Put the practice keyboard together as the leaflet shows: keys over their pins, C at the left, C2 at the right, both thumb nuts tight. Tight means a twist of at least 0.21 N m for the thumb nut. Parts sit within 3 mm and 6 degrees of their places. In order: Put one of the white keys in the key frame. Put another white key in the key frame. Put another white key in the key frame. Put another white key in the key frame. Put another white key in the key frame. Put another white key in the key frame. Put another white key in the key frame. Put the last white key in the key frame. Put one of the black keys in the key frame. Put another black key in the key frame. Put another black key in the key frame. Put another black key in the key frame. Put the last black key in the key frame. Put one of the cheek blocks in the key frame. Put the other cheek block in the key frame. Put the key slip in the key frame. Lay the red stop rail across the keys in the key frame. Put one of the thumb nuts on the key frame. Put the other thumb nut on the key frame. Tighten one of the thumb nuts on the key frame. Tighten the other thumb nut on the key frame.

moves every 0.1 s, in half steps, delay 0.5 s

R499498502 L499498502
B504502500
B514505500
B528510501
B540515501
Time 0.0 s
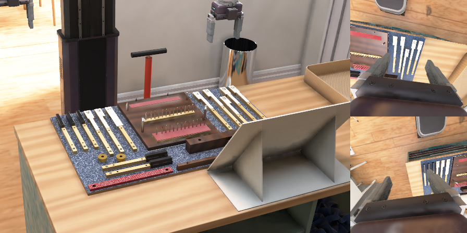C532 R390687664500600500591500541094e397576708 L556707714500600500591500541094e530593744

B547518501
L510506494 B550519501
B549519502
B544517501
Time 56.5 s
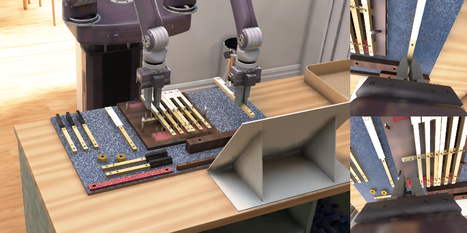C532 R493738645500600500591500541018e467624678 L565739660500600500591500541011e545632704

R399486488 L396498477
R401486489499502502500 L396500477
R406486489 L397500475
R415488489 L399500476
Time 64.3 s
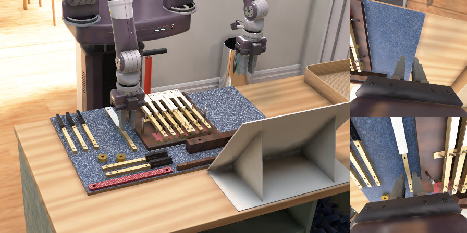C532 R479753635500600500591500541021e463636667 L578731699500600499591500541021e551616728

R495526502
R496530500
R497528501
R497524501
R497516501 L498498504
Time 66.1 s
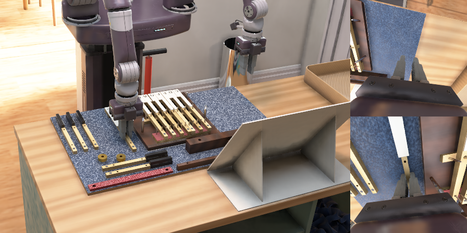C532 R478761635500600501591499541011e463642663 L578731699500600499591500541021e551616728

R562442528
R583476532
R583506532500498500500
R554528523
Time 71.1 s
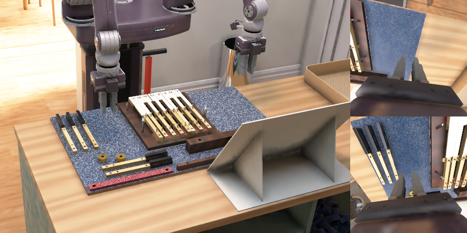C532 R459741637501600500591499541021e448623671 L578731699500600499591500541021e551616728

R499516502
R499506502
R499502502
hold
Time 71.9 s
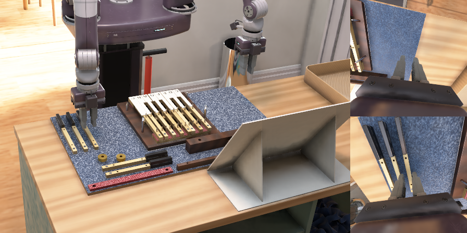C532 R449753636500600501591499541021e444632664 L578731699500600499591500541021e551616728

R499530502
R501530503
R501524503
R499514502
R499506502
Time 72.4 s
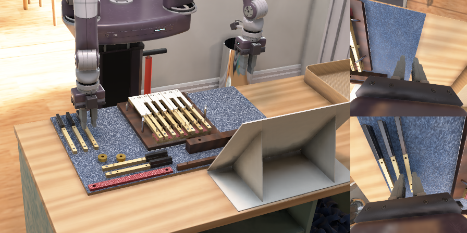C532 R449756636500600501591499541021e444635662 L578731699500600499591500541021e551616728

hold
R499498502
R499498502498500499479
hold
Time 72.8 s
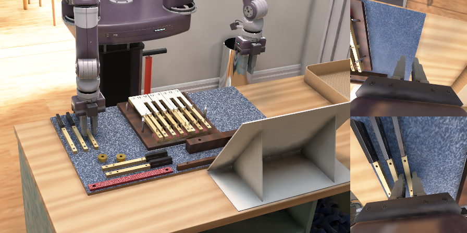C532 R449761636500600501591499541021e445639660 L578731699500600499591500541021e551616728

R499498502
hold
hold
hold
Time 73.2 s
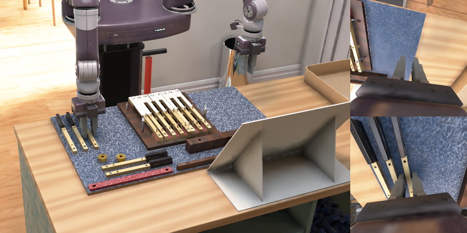C532 R449762636500600501591499541019e444639660 L578731699500600499591500541021e551616728

R499478502
R499456502
R501430503
R507414504
R531416510
R558432519
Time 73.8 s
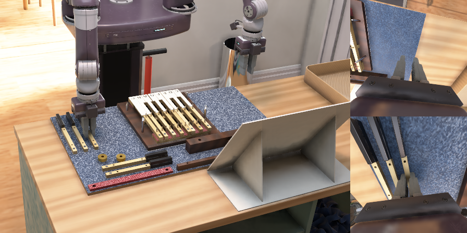C532 R449760636501600500591499541011e444638661 L578731699500600499591500541021e551616728

R584462526
R597486526
R603498529
R602500531
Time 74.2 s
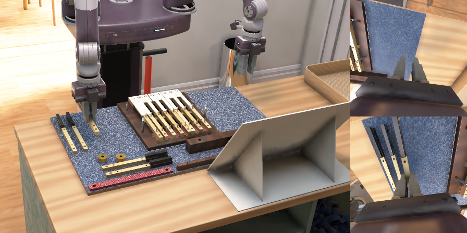C532 R452744636501600499591500541011e445625669 L578731699500600499591500541021e551616728

R602500531
R602500531501500498500
R602500531
R603500529
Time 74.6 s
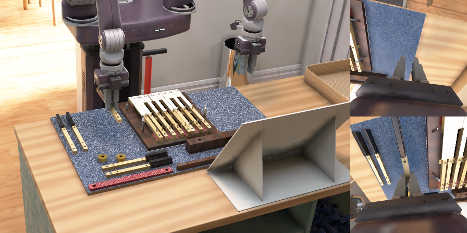C532 R475739642500600500591500541011e456622675 L578731699500600499591500541021e551616728

R603500529
R602500531
R602498531
R600500530
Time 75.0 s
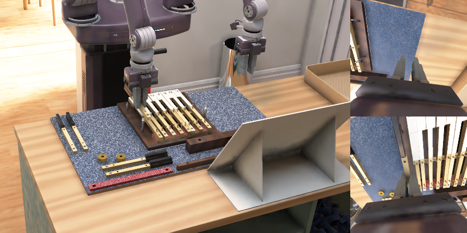C532 R494739648499600500591501540011e469625679 L578731699500600499591500541021e551616728

R594508529
R582518525
R550530516
R518536508
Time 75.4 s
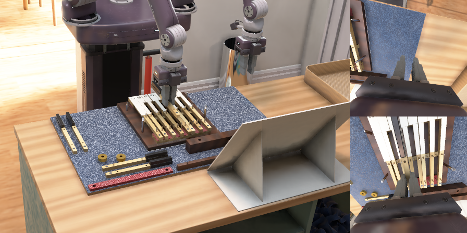C532 R516739654499600500591501541011e481630684 L578731699500600499591500541021e551616728

R504524502
hold
hold
hold
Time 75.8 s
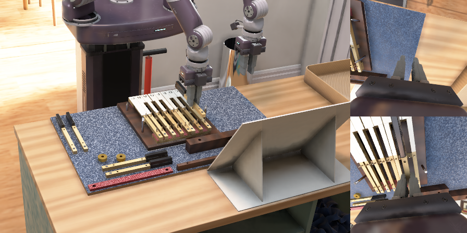C532 R533743658499600500591501541011e490639686 L578731699500600499591500541021e551616728

hold
hold
hold
hold
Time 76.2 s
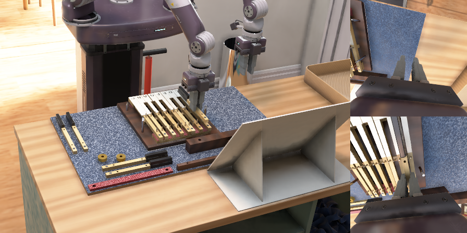C532 R533746658500600500591500541011e491641686 L578731699500600499591500541021e551616728

hold
R496498503
R494498503
R494502503
R496508503
R497510501
R497510501
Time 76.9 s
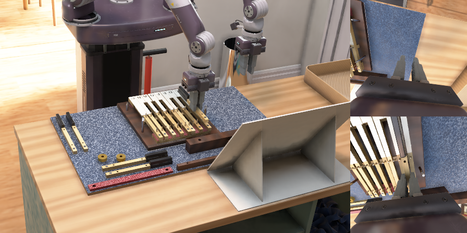C532 R533747659500600500591500541011e491641686 L578731699500600499591500541021e551616728

R497508501
R497508501
R497510501
R497510501
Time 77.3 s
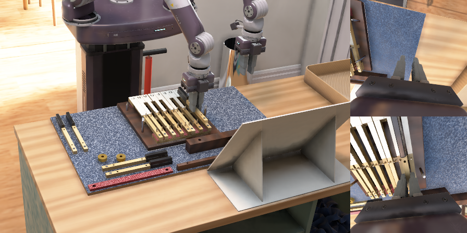C532 R533748659500600500591500541011e491642686 L578731699500600499591500541021e551616728

R499508502
R499508502
R497508501
hold
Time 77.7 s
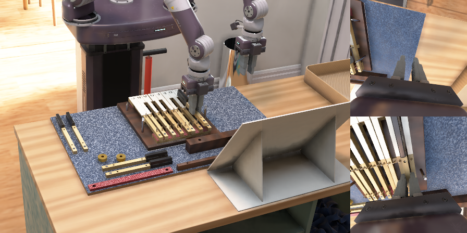C532 R533751659500600500591500541011e492643685 L578731699500600499591500541021e551616728

hold
hold
hold
R497500501500500500510
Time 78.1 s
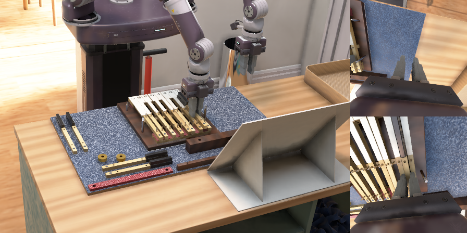C532 R533753659500600500591500541011e493645685 L578731699500600499591500541021e551616728

R497500501500500500507
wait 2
R497494501
R497478501
R493458501
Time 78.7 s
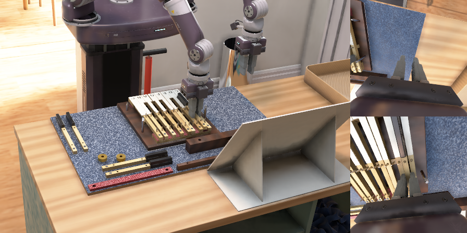C532 R533753659500600500591500541021e493645685 L578731699500600499591500541021e551616728

R475442495
R454438488
R427458480
R404484472
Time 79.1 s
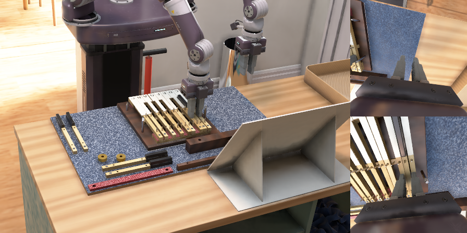C532 R533753659500600500591500541018e492644685 L578731699500600499591500541021e551616728

R394498469
R393500470
R395500471
R395500471499500502503
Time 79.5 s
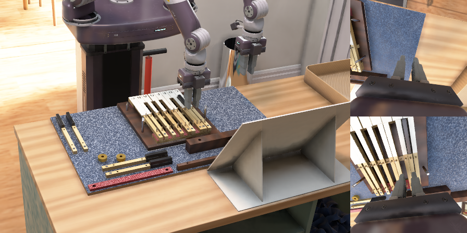C532 R526741657501600500591499541018e485633685 L578731699500600499591500541021e551616728

R393500470
R393500470
R393500470
R394500469
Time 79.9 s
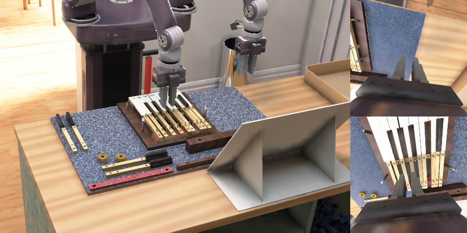C532 R504740651501600501591499541018e473627680 L578731699500600499591500541021e551616728

R394500469
R395500471
R395506471
R396514472
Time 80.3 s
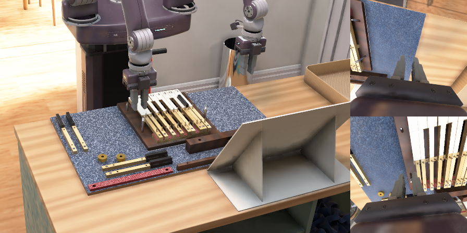C532 R482741644501600500591499541021e460624675 L578731699500600499591500541021e551616728

R409530475
R428544478
R457546490
R483538498
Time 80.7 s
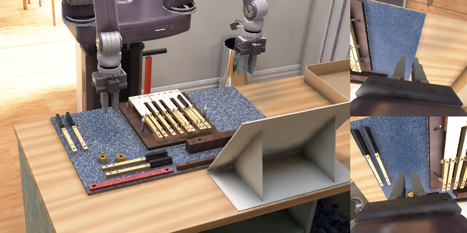C532 R460741638501600500591499541021e447624671 L578731699500600499591500541021e551616728

R495524502
R497512501
hold
R499500502
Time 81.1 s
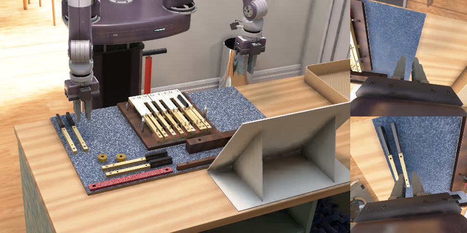C532 R443748633501600501591499541021e438630664 L578731699500600499591500541021e551616728

hold
hold
R500512500500498500500
R500526500
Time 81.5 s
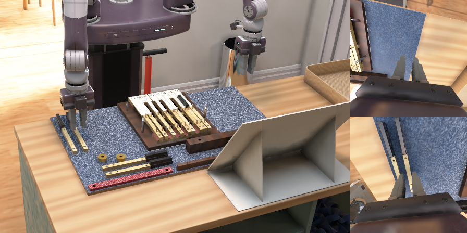C532 R442753632500600500591500541021e438633663 L578731699500600499591500541021e551616728

R500532500
R500528500
R500522504
R499514502
R499506502
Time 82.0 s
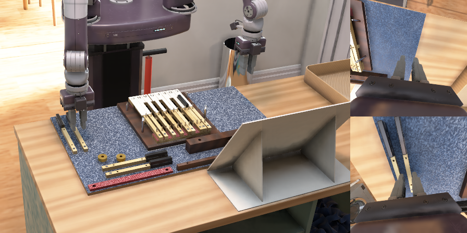C532 R442755632500600500591500541021e439635661 L578731699500600499591500541021e551616728

hold
hold
R499498502500500500479
hold
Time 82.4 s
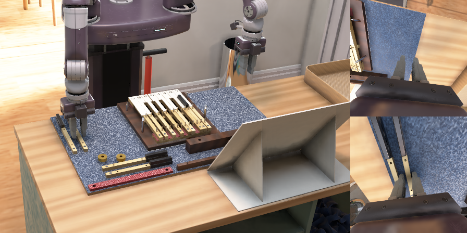C532 R442761632500600501591500541021e439640659 L578731699500600499591500541021e551616728

hold
hold
hold
hold
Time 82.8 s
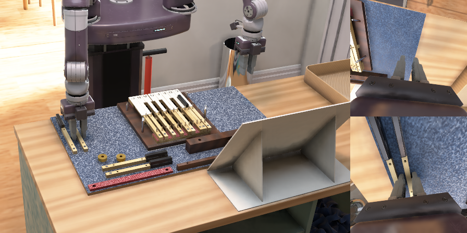C532 R442762632500600500591500541020e439640659 L578731699500600499591500541021e551616728

R499478502
R501454503
R501428503
R509412505
R533418511
R562434520
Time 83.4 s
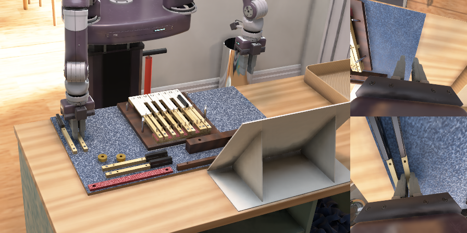C532 R442761632500600500591500541011e439639660 L578731699500600499591500541021e551616728

R584462526
R599486527
R604498530
R604500530
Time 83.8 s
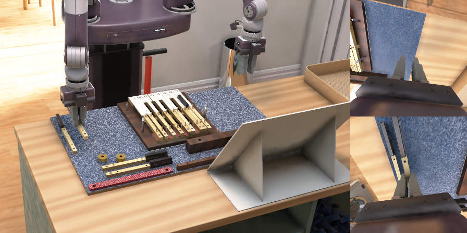C532 R443746633500600499591500541011e440626668 L578731699500600499591500541021e551616728

R602500531
R602500531
R603500532
R604500530
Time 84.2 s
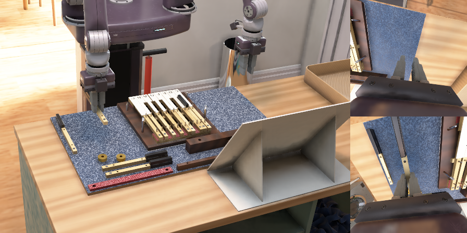C532 R465739639499600500591501541011e452623673 L578731699500600499591500541021e551616728

R603500532
R603500532
R602500531
R600502530501502498500
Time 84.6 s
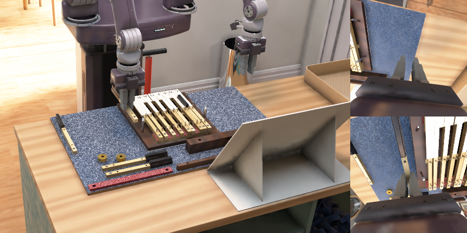C532 R484739644499600500591501541011e465624677 L578731699500600499591500541021e551616728

R595508530
R584518526
R552530517
R521534507
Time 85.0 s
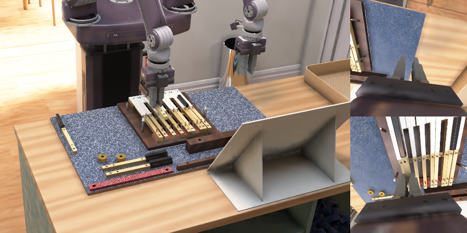C532 R506739650499600500591501541011e477629682 L578731699500600499591500541021e551616728

R503524504499500497500
hold
hold
hold
